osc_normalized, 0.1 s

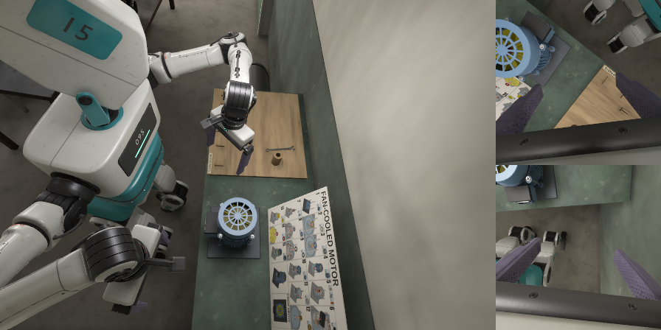R 309 -315 357, 0 0 -100, 0 -100 0, 128. L 379 59 296, -8 -11 -99, -85 53 1, 128. Base. Camera 475 -338 1019, -2 47 -88, 97 22 9

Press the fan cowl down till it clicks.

done
